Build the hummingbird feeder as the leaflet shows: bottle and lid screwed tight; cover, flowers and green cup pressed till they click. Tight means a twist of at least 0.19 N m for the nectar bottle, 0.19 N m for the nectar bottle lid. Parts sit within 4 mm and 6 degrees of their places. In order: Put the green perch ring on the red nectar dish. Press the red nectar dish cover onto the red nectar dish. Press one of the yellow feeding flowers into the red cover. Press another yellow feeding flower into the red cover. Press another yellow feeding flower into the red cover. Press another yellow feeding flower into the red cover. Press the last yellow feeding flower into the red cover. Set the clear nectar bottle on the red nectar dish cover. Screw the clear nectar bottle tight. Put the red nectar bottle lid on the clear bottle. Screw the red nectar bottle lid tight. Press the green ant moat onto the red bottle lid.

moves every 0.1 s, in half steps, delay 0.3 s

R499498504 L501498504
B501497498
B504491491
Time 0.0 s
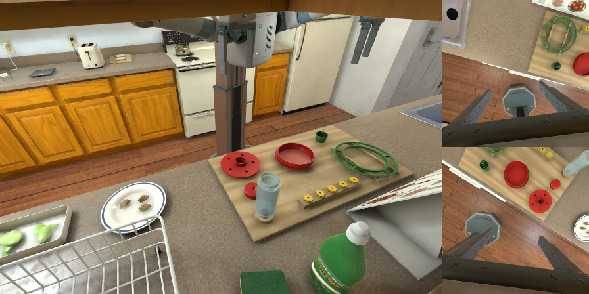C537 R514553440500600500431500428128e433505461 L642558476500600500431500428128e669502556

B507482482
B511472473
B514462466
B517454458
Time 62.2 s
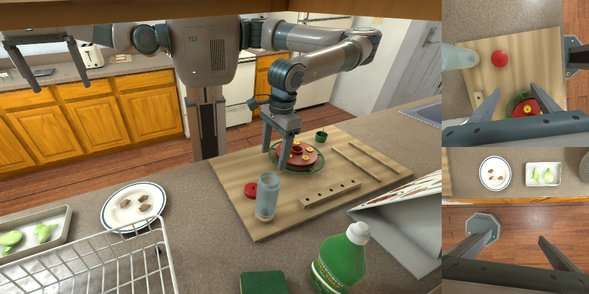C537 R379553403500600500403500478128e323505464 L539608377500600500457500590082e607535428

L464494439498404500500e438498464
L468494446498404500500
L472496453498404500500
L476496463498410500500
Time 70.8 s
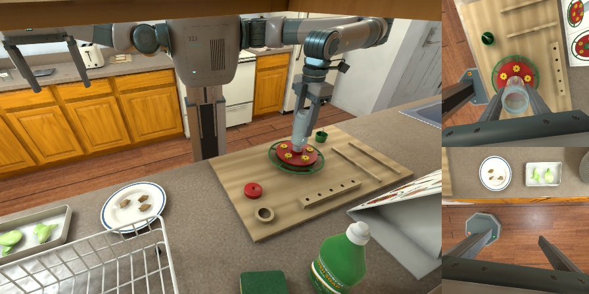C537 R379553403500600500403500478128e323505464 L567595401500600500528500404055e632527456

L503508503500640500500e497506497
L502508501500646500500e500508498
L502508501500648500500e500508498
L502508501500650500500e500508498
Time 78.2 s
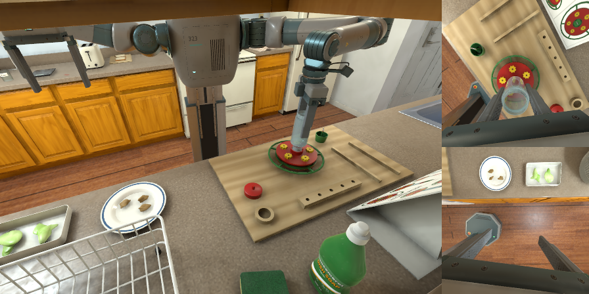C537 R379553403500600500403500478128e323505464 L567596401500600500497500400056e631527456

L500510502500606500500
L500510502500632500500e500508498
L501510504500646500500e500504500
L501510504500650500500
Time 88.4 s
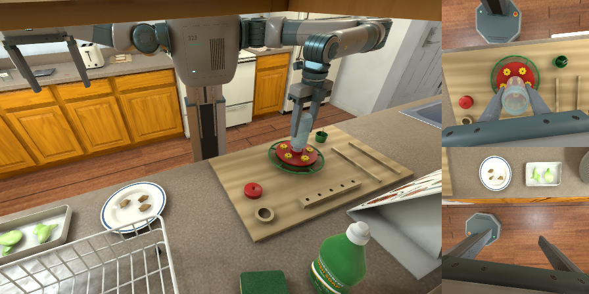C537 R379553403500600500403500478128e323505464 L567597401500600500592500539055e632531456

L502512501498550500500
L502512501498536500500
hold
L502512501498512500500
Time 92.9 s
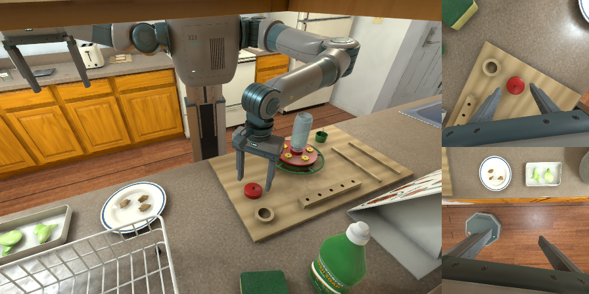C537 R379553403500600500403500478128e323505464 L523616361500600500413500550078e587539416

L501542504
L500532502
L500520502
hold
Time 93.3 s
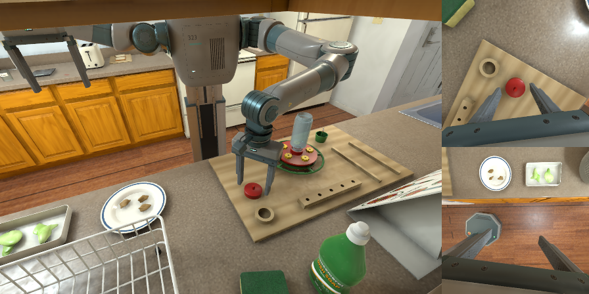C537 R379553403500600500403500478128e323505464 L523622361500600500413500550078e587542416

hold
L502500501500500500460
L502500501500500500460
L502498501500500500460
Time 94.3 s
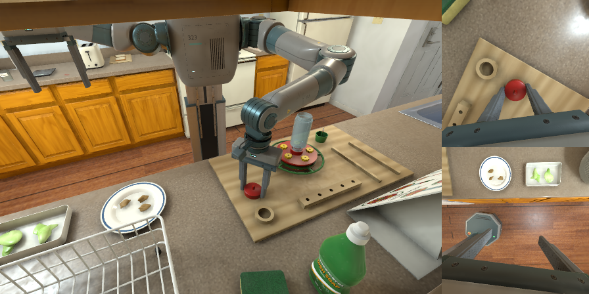C537 R379553403500600500403500478128e323505464 L523625361500600500413500550056e586545416

hold
hold
hold
hold
L500482502
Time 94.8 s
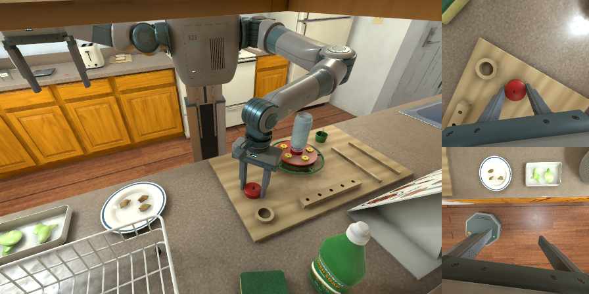C537 R379553403500600500403500478128e323505464 L523625361499600500413499550056e587545416

L503464503498498499500
L509434512498488499500e510456500
L516410525500472498500e527446510
L532396546500444500500e546440520
L545390565502414501500e562438534
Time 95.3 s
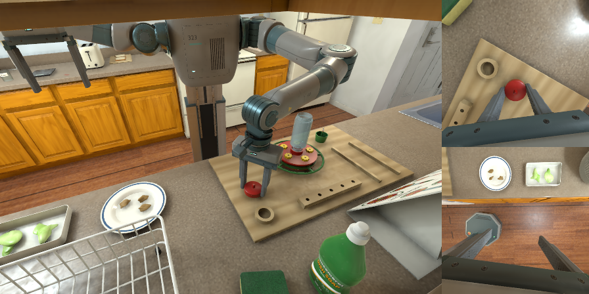C537 R379553403500600500403500478128e323505464 L523624361500600500413500550056e587544416

L558392578500392502500
L564396587502378501500
L565396591502372501500
L566398593502370501500
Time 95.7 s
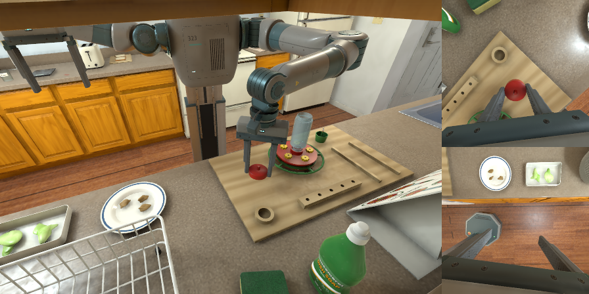C537 R379553403500600500403500478128e323505464 L527607367500600499402500521056e593536419

L566398593502370501500e573438564
L570402592502370500500e570434569
L579408590502368500500e572438577
L591420585502368501500e575448587
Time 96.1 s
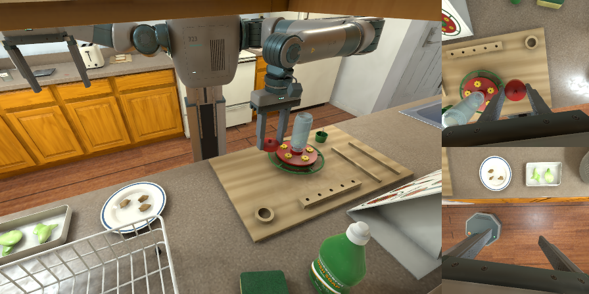C537 R379553403500600500403500478128e323505464 L536594378500600499407499464056e606527428

L600442572502368501500e576464591
L603464559502372501500e571478590
L597484544502384501500e561492580
L586496531502402500500e550496568
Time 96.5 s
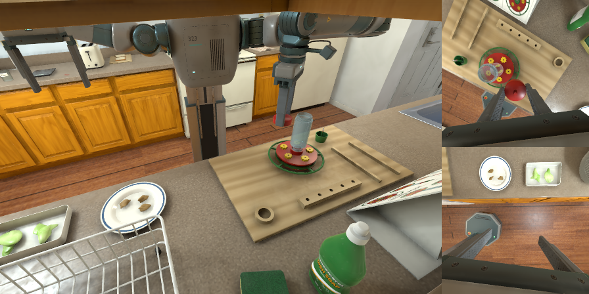C537 R379553403500600500403500478128e323505464 L548578393500600499459499409056e617517440

L563506522500432500500e535504549
L543512516500460500500
hold
L512506505500492500500
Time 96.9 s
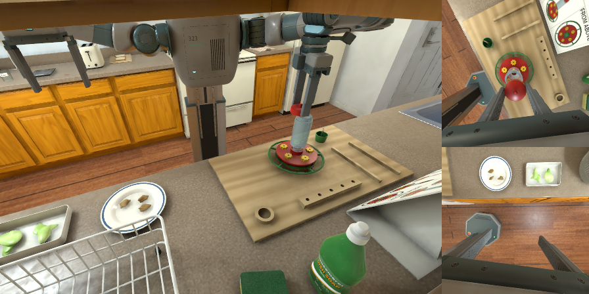C537 R379553403500600500403500478128e323505464 L563575400500600500518500402056e628514453

hold
hold
hold
hold
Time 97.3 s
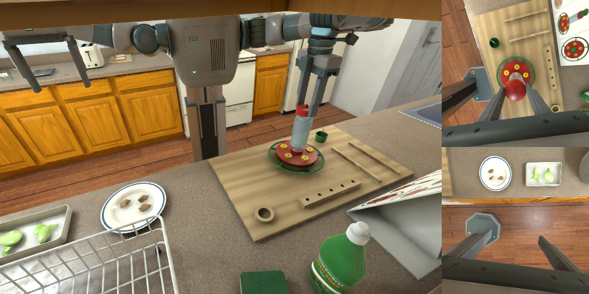C537 R379553403500600500403500478128e323505464 L567577401500600500529500404056e631515457

hold
L500500502
L502504501
L502510501
L502512501
L500514502
L500514502
L501514504
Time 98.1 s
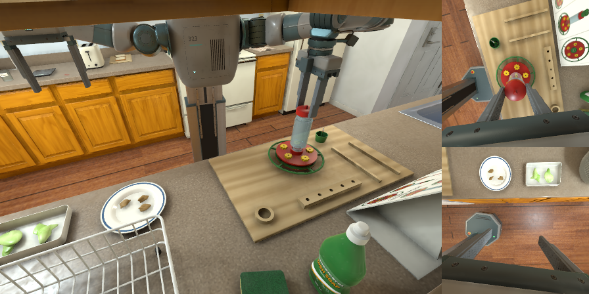C537 R379553403500600500403500478128e323505464 L567578401500600500530500405056e631516457

L501514504
L501498504
hold
hold
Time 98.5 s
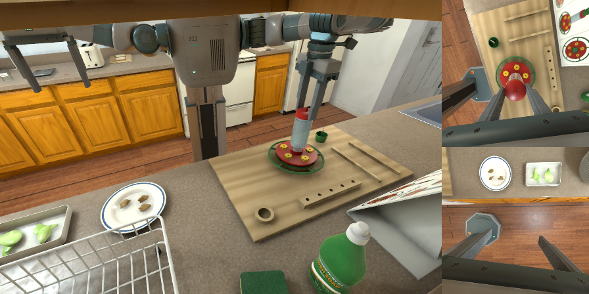C537 R379553403500600500403500478128e323505464 L567580401500600500530500405056e631517457

hold
hold
hold
L501502504500514500500
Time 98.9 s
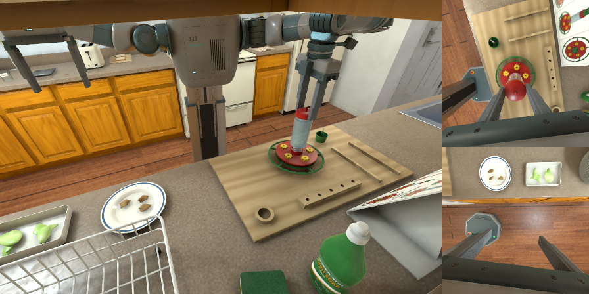C537 R379553403500600500403500478128e323505464 L567580401500600500530500405056e631517457

L501506504500534500500
L501508504500570500500
L501508504500604500500
L503508503500630500500e499516494
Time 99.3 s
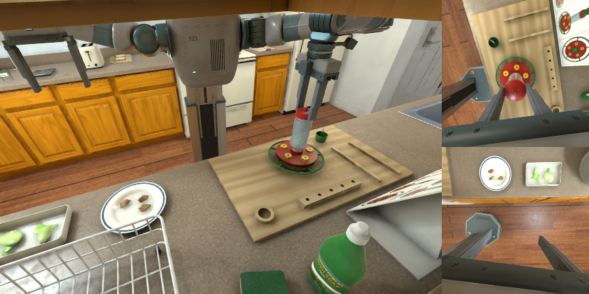C537 R379553403500600500403500478128e323505464 L567580401500600500529500404056e631517457

L503508503500644500500e499512496
L503508503500648500500
L501508504500650500500
L501508504500650500500
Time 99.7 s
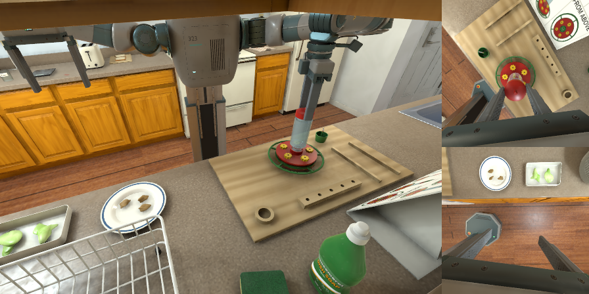C537 R379553403500600500403500478128e323505464 L567580401500600500485500401056e631518457

L501508504500652500500
L503508505500652500500e499516496
L503508505500652500500
L503508505500650500500
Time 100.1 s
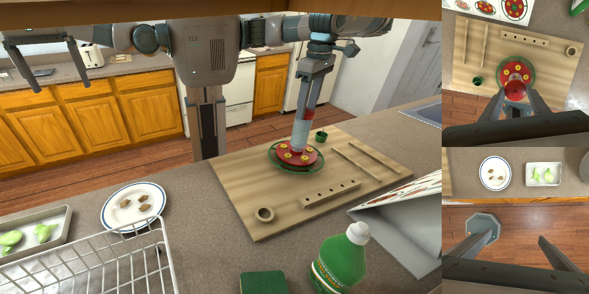C537 R379553403500600500403500478128e323505464 L567580401500600500420500440056e631520456

L503508505500650500500
L503508505500650500500
L503508505500650500500e499516496
L503508505500650498500e499514496
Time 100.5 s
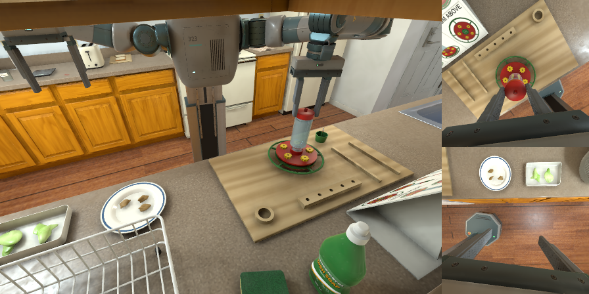C537 R379553403500600500403500478128e323505464 L567580401500600500401500516056e631522456

L503508503501652498500e499512494
L503508503501652498500e499514494
L503508503502652500500e499510496
L503508505500650500500
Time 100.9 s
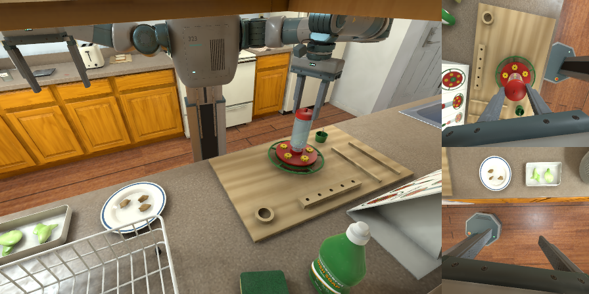C537 R379553403500600500403500478128e323505464 L567580401500600499441500581056e631524456

L503508505500650500500
L503508505500650500500
L503508503500650498500
L503508503500650498500
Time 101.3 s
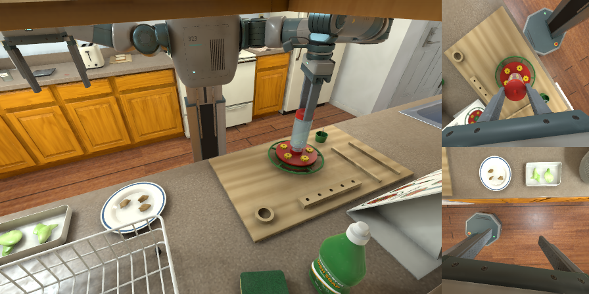C537 R379553403500600500403500478128e323505464 L566580401500600500516500599056e631525455

L503508503500652498500e497512495
L503508503500652500500e500512498
L505508503502652500500e500508498
L505508503502650500500
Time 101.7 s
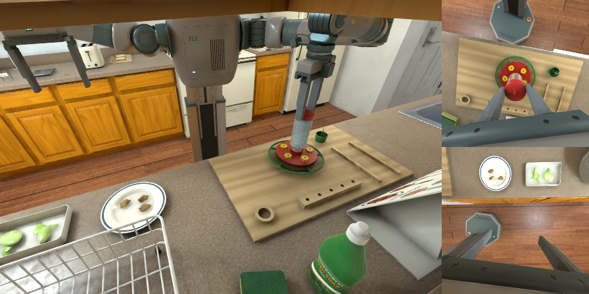C537 R379553403500600500403500478128e323505464 L566580401500600500581500558056e631528455

L503508503500644500500
L503508503500606500500
L503508503500564500500
hold
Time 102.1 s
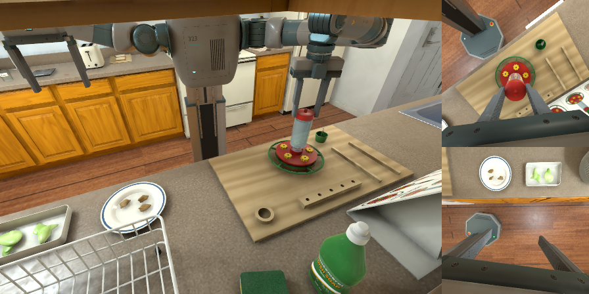C537 R379553403500600500403500478128e323505464 L567580401500600500598500483056e631529455

hold
hold
hold
L503502503
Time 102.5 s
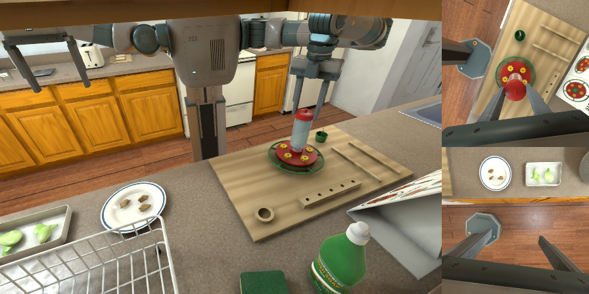C537 R379553403500600500403500478128e323505464 L567580401500600500581500441056e631530455

L503500503500500498511
L503498503
hold
L501496504500500500500
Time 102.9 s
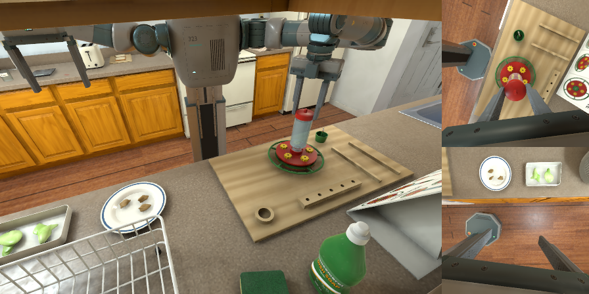C537 R379553403500600500403500478128e323505464 L567580401500600500580500440056e631530455

L501496504500494500500
L500498502500460500500
L500500502500418500500
L500500502500384500500e500490500
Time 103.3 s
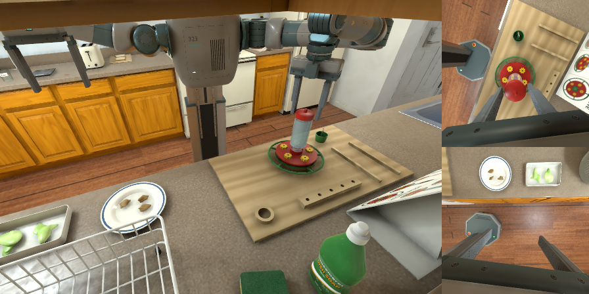C537 R379553403500600500403500478128e323505464 L567580401500600500580499440067e631530455

L500500502500368500500
L501498504500362500500
L501498504500360500500
L503498503498358500500e498488500
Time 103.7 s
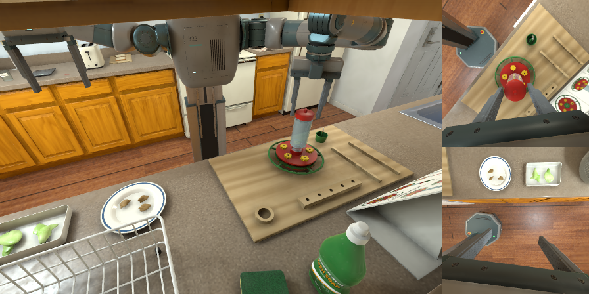C537 R379553403500600500403500478128e323505464 L567581401500600500595500468067e631530454

L502498501498358500500
L502498501498358500500
L500500502500358500500
L500498502500358500500e500490500
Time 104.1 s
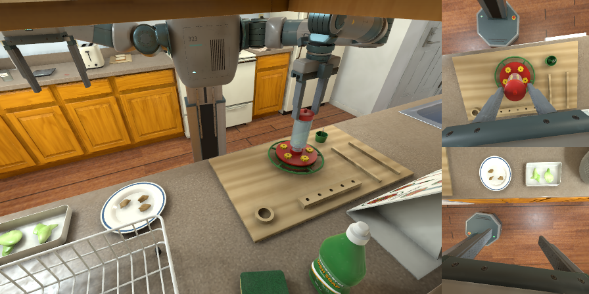C537 R379553403500600500403500478128e323505464 L567580401500600500587500548067e631528455

L500498502500360500500
L500498502500360500500
L501500504500360500500e500488502
L501500504500358500500
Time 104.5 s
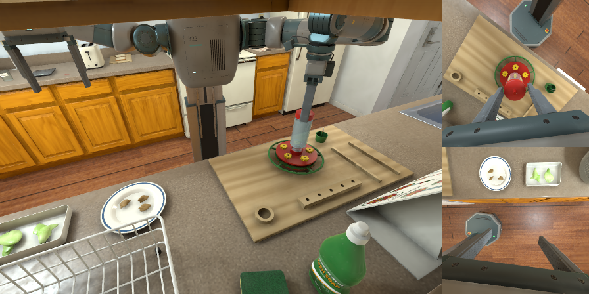C537 R379553403500600500403500478128e323505464 L567580401500600500531500595067e631527455

L501498504498358500500
L501498504498358500500
L500498502500358500500e500488502
L502500501500358500500
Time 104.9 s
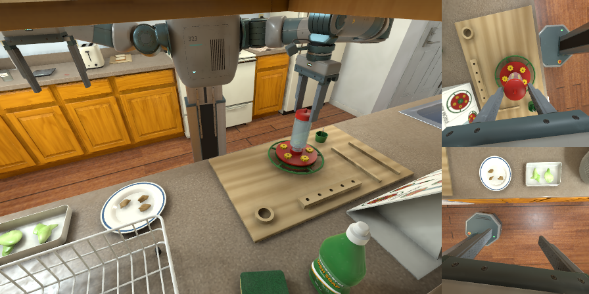C537 R379553403500600500403500478128e323505464 L567580401500600500458500591067e631525455

L502498501500366500500
L501498504500400500500
L501498504
hold
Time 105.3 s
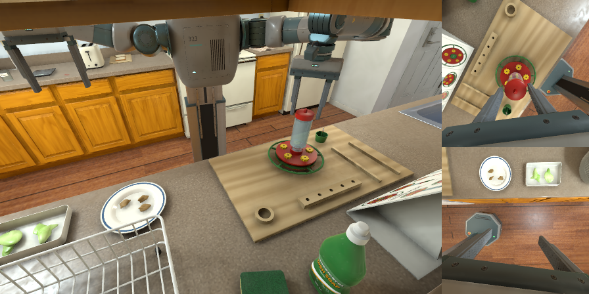C537 R379553403500600500403500478128e323505464 L567581401500600500407500538067e631523456

L500500502500490500460
L500500502500498500460
L500500502500500500460
L502500501500500500490
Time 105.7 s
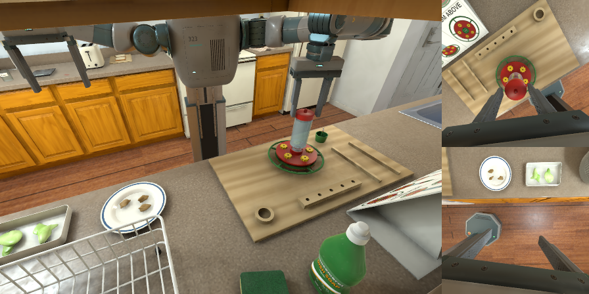C537 R379553403500600500403500478128e323505464 L567580401501600500400501505067e631522456

L502500501500502500490
L503504503500514500490
L503508503500534500500
L503510503500570500500e500508498
L502510501500606502500e500510498
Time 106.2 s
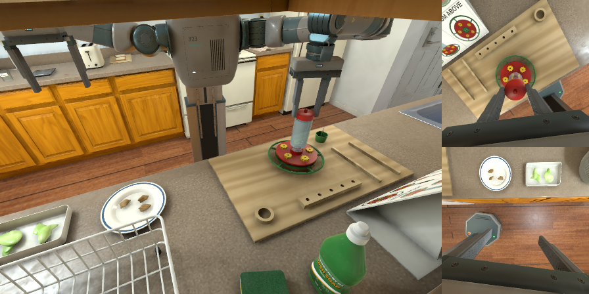C537 R379553403500600500403500478128e323505464 L567580401501600500400501504056e631522456

L502510501500632502500e502514500
L502510501500646502500e502516500
L501510504500652500500e502516500
L501510504500652500500e500514498
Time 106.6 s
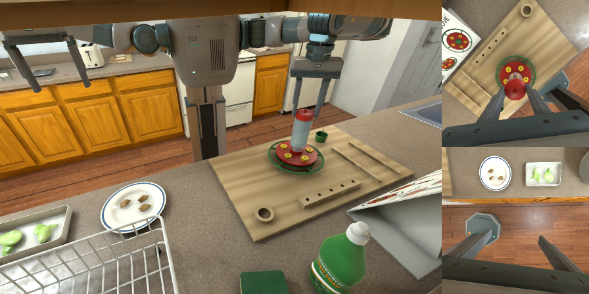C537 R379553403500600500403500478128e323505464 L567580401501600500405501532056e631523456

L501510504502654500500
L501510504502654500500
L501510504502654500500
L501510504502654500500
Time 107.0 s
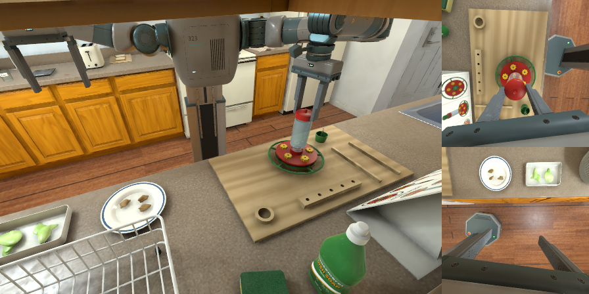C537 R379553403500600500403500478128e323505464 L567581401501600499445501584056e631524456

L501510506502654500500e499516496
L501510506502654500500e497512495
L501510506502654500500e497512495
L501510506501654498500e499514496
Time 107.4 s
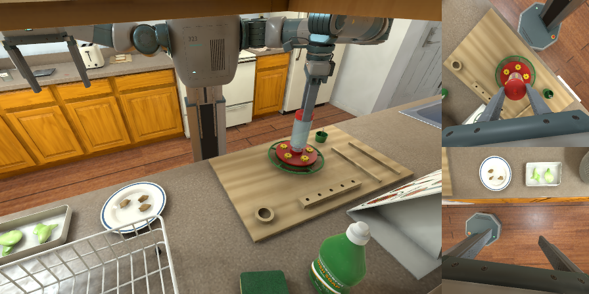C537 R379553403500600500403500478128e323505464 L567581400500600499532501595056e631526455

L501510506501654498500e496514493
L501510506501654498500e496514493
L504510507501654498500e497512495
L504510507501646498500
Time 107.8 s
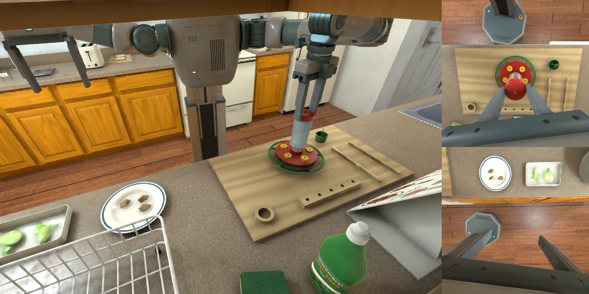C537 R379553403500600500403500478128e323505464 L567581400500600499586501551056e631528455

L504510507501608498500
L503510505501566498500
hold
L505508505
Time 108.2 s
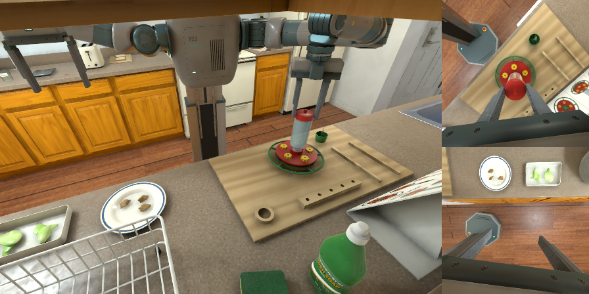C537 R379553403500600500403500478128e323505464 L566581400500600499594500465056e631529455

hold
hold
hold
L504504507
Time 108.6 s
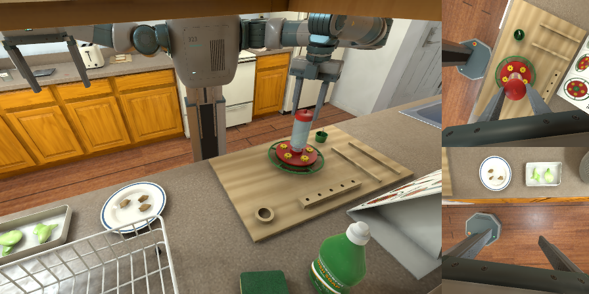C537 R379553403500600500403500478128e323505464 L566581400500600500580500440056e631530454

L504500507500500498511
L503498505
hold
hold
L501496504500494500500
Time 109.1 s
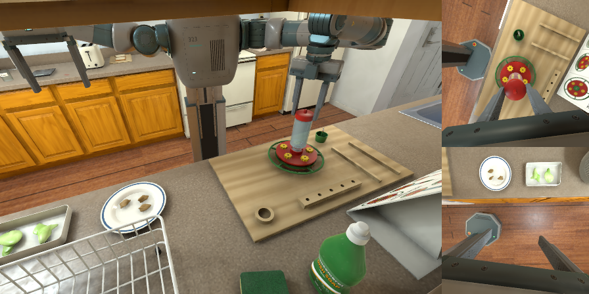C537 R379553403500600500403500478128e323505464 L567581401500600500580500440067e631530455

L501498504500458500500
L503500503500418500500
L502500501500384500500
L502500501500368500500e500490500
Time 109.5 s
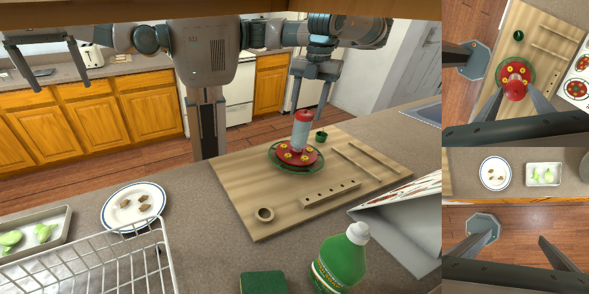C537 R379553403500600500403500478128e323505464 L567581401500600500580500440067e631530455

L500498502500362500500
L500498502498360500500
L501498504498358500500
L501500504498358500500e500492502
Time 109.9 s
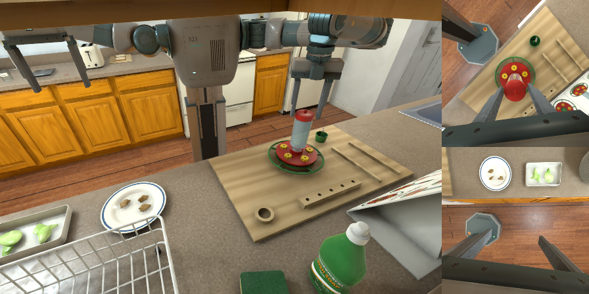C537 R379553403500600500403500478128e323505464 L567581401500600500599500485067e631529455

L501500504500358500500
L500500502500358500500
L500498502500358500500e498488499
L500498502500358500500
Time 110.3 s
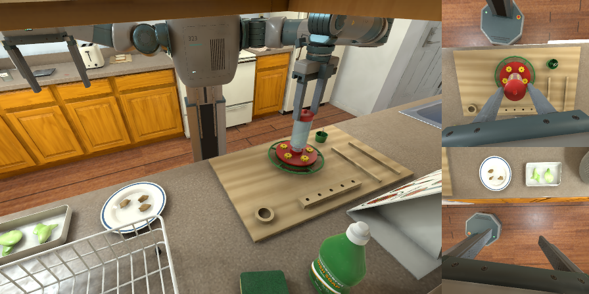C537 R379553403500600500403500478128e323505464 L567581401500600500583500556067e631528455

L500498502500360500500
L503498503500360500500e500488502
L502498501500360500500
L502498501500358500500
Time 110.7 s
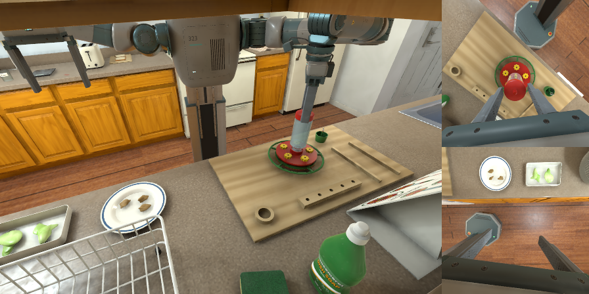C537 R379553403500600500403500478128e323505464 L567581401500600500522500598067e631526455

L500498502498358500500
L501498504498358500500e499484502
L501498504500358500500
L501500504500366500500
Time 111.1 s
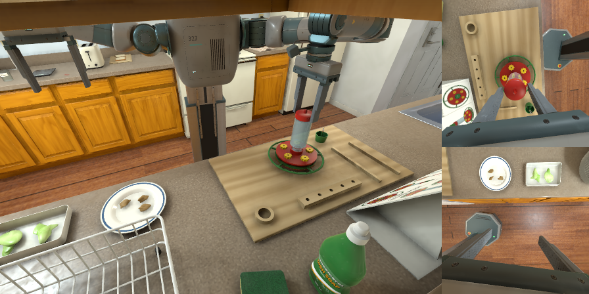C537 R379553403500600500403500478128e323505464 L567581401500600500450500587067e631524456

L500498502500400500500
hold
L500500502500474500500
L501500504500490500460
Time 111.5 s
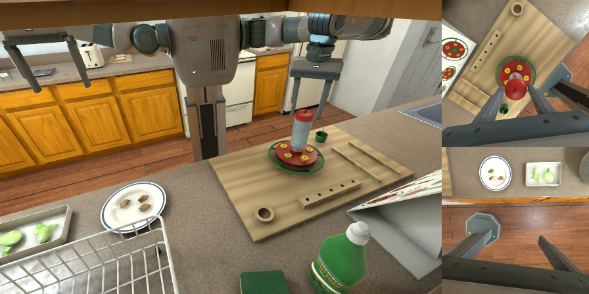C537 R379553403500600500403500478128e323505464 L567581401500600500404500529067e631522456

L501500504500496500460
L503500503500500500460
L503498503500500502490
L503500503500502502490
